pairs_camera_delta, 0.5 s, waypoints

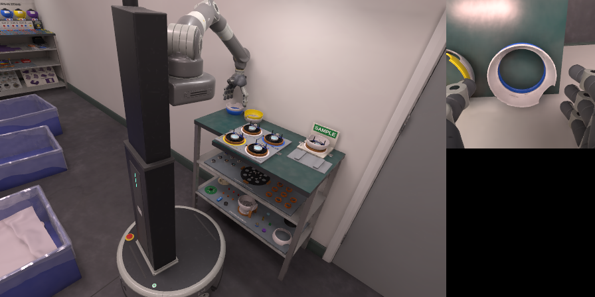R 87 -324 1639, -9 85 52, -67 -44 60, 129, tips 0 -77 176, 30 75 178, 0 76 178, -30 75 178. Base. Camera 674, 9 -84 -53

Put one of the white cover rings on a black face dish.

position x=-5 y=+29 z=+19 rotation rx=+0.0 ry=+0.0 rz=+0.1 grip=-1 thumb thumb_x=+0 thumb_y=+1 thumb_z=+0 index index_x=+0 index_y=-1 index_z=+0 middle middle_x=+0 middle_y=+0 middle_z=+0 ring ring_x=+0 ring_y=+0 ring_z=+0 | base forward=+0 left=+0 turn_left=+0.0
